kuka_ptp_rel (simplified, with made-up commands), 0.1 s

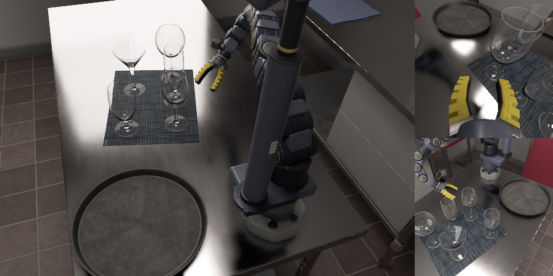R joints -3 25 13 10 25 36 37, 433 42 143, -43 69 -58, 85 53 -1, 45. Camera -426 373 846, 64 -26 -72, -33 -94 4

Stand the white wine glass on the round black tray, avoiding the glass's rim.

PTP_REL {A1 -0.14, A2 0.56, A3 0.97, A4 0.13, A5 2.51, A6 0.03, A7 -0.32}
GRIP(43.7)
